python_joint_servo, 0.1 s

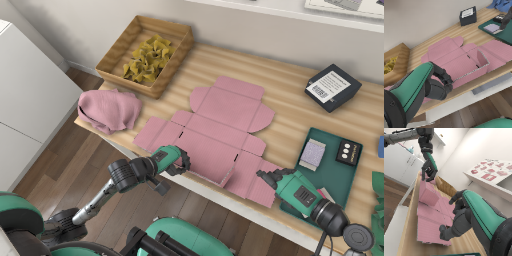R joints 5 35 10 105 103 -78 -69, 439 -217 112, 18 54 -82, 26 78 57, 42, tips 15 9 117, 14 87 120, 6 44 74, -10 41 66, -22 40 60. L joints 7 12 -33 137 -3 -91 41, 381 27 95, 0 -24 -97, -100 1 -1, 0, tips 16 -44 122, 22 -56 124, 6 -56 124, -10 -43 56, -22 -42 51. Torso joints 231. Base. Camera 273 -211 776, 32 36 -88, 46 -87 -19
right.servo_j([0.089, 0.610, 0.179, 1.830, 1.800, -1.354, -1.209])
right.gripper.move(0.042)
right.move_thumb(0.015, 0.009, 0.117)
right.move_index(0.014, 0.087, 0.120)
right.move_middle(0.006, 0.044, 0.074)
right.move_ring(-0.010, 0.041, 0.066)
right.move_little(-0.022, 0.040, 0.060)
left.servo_j([0.114, 0.217, -0.583, 2.394, -0.050, -1.595, 0.710])
left.gripper.move(0.000)
left.move_thumb(0.016, -0.044, 0.122)
left.move_index(0.022, -0.056, 0.124)
left.move_middle(0.006, -0.056, 0.124)
left.move_ring(-0.010, -0.043, 0.056)
left.move_little(-0.022, -0.042, 0.051)
torso.move(0.231)
base.move(0.000, 0.000, 0.000)

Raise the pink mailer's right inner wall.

right.servo_j([0.080, 0.595, 0.199, 1.746, 1.813, -1.361, -1.288])
right.gripper.move(0.047)
right.move_thumb(0.015, 0.005, 0.123)
right.move_index(0.015, 0.090, 0.124)
right.move_little(-0.021, 0.040, 0.060)
left.servo_j([0.173, 0.217, -0.590, 2.418, -0.022, -1.671, 0.726])
left.move_thumb(0.021, -0.075, 0.103)
left.move_index(0.020, -0.040, 0.118)
left.move_middle(0.005, -0.042, 0.117)
left.move_little(-0.022, -0.042, 0.050)
